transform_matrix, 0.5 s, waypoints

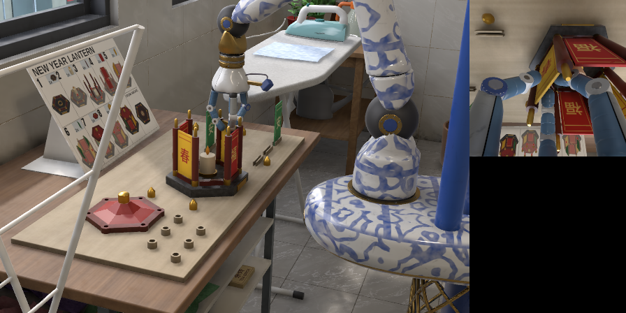R 429 -102 144, 2 -1 -100, 66 75 0, 18, tips 0 -18 147, 15 8 146, -14 8 146. Base. Camera 187 1442 671, 14 -92 -36, -99 -16 3
matrix: -0.751 0.660 0.018 0.429 0.660 0.751 -0.014 -0.102 -0.023 0.001 -1.000 0.144; gripper: 0.018; thumb: 0.000 -0.018 0.147; index: 0.015 0.008 0.146; middle: -0.014 0.008 0.146
base: 0.000 0.000 0.000

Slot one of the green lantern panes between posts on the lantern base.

matrix: -0.718 0.696 0.016 0.430 0.696 0.718 -0.015 -0.104 -0.022 0.000 -1.000 0.175; gripper: 0.023; thumb: 0.000 -0.020 0.147; index: 0.018 0.010 0.146; middle: -0.017 0.010 0.147
